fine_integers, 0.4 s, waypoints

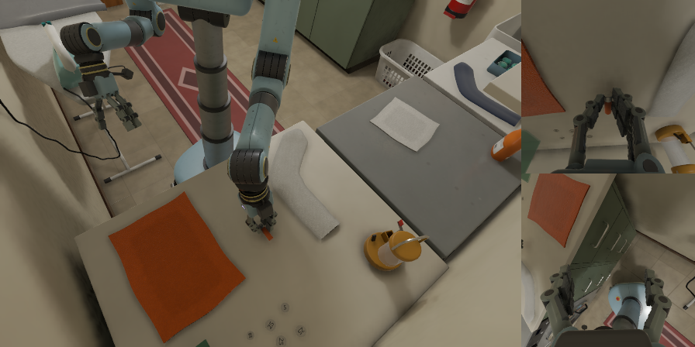R 423 -152 981, 46 30 -84, -13 -91 -40, 104. L 604 295 920, 14 23 -96, -70 71 7, 13. Camera 872 282 1602, -53 -2 -85, -17 98 8
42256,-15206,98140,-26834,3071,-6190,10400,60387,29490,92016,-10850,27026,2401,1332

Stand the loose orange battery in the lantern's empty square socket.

42278,-15226,98128,-26835,3077,-6186,10400,60579,29576,93092,-10793,27059,2426,6
